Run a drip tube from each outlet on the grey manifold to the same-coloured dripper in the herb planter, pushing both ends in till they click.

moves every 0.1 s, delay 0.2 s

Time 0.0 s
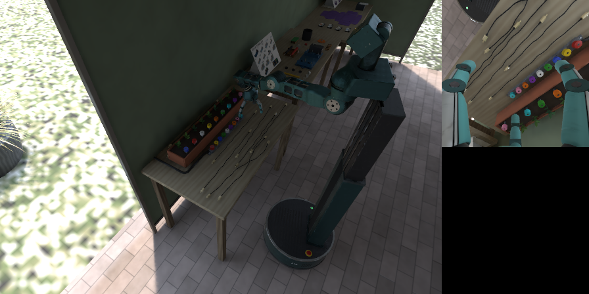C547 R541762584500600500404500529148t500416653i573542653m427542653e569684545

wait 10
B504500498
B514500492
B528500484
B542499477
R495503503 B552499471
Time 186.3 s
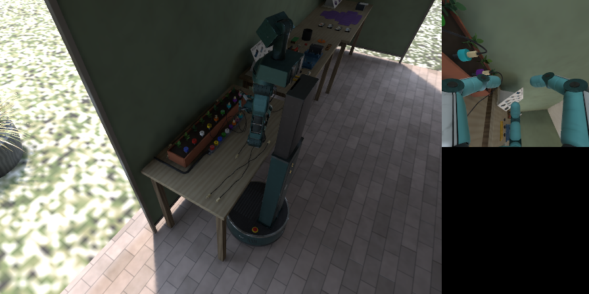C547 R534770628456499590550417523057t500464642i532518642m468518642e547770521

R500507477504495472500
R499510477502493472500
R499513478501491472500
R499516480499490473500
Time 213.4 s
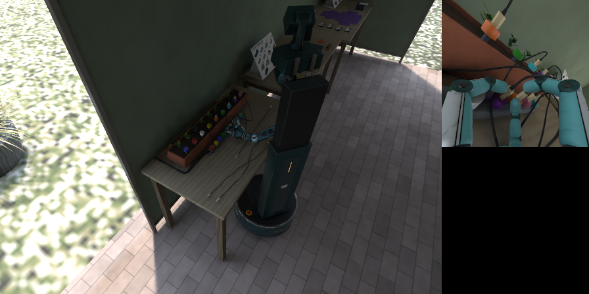C547 R514813607457499590588476542029t500477637i520512636m480511637e607768563

hold
hold
hold
hold
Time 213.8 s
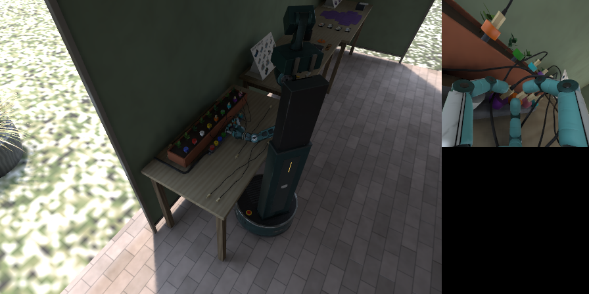C547 R514813607457499590588476542028t500478636i519511637m481511637e607768563

hold
hold
hold
hold
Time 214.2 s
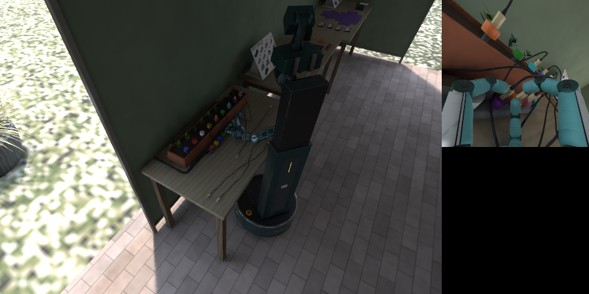C547 R514813607457499590588476542028t500478636i519511637m481511637e607768563

R502497495t500498500i502501500m498501500
R505495491t500497500
R507492486t500495500i504502500m496502500
R508490483t500498500i502501500m498501500
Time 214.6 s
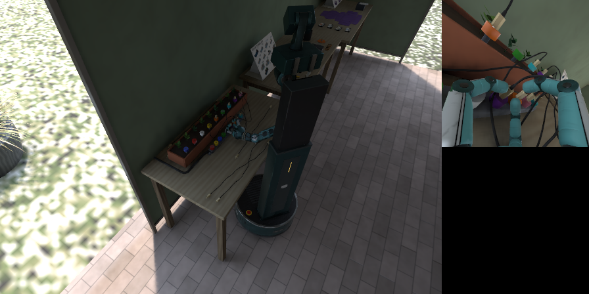C547 R515812605457499590588476542029t500477636i520512636m480512637e607768563

R509488481t500494500i506503500m494503500
R511488482500501501500t500499500i502501500m498501500
R515484493500504505500t500494501i506503501m494503501
R519479506500509510500t500493504i507504505m493504505
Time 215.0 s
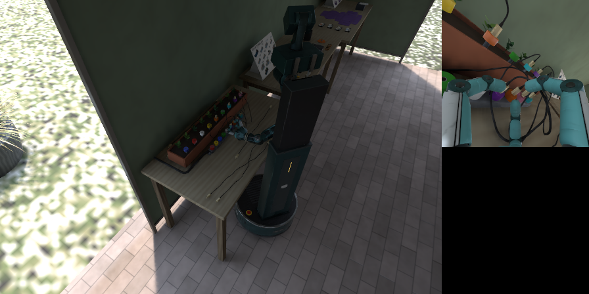C547 R518808598457499590588476542039t500472636i524514637m476514637e610766571

R523472515499514515500
R524468516498517520500i504502504
R522468514498518522500
R519470512498518522500
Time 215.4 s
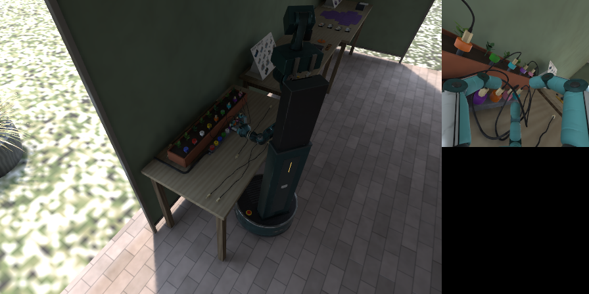C547 R527798601471495595595492529054t500465640i531518641m469518641e611765577

R517473511497518522500
R516477509497518522500
R514481508497518522500t500500501
R513484507497519522500
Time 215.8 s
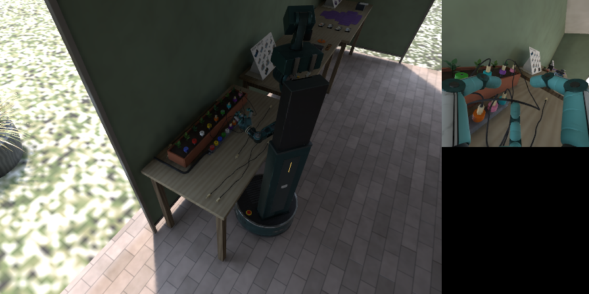C547 R536786606498494600597524503056t500465640i532518642m468518642e610766575

R511486507497519522500t500499501
R509489508497519521500
R507492509497519521500
R506493509497519521500
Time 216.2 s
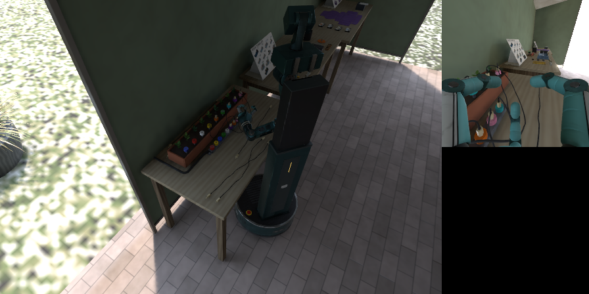C547 R542779609526503597582553477056t500464642i532518642m468518642e604768569

R505495510497519520500
R504497512498520520500
R502498515498520520500
R501499518499520520500
